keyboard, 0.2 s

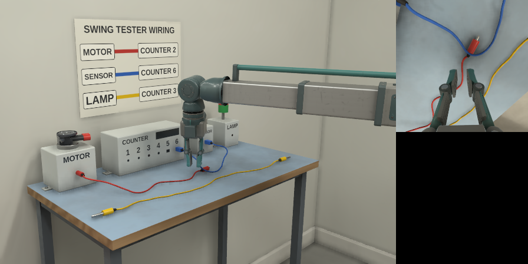R -10 380 1215, 2 100 8, 97 0 -24, 18. Base. Camera 426, 0 23 97, 100 0 0

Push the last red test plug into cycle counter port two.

> f14 s1 x1
